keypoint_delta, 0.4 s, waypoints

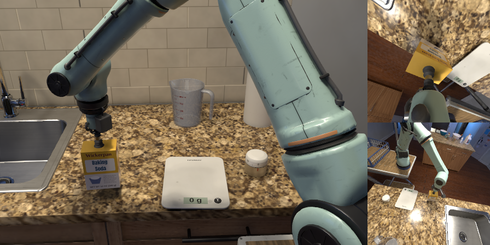R -205 436 696, 0 100 0, 64 0 77, 0. Camera 588, 0 47 88, 100 0 0

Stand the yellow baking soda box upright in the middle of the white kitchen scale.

R636481535495500504503500495
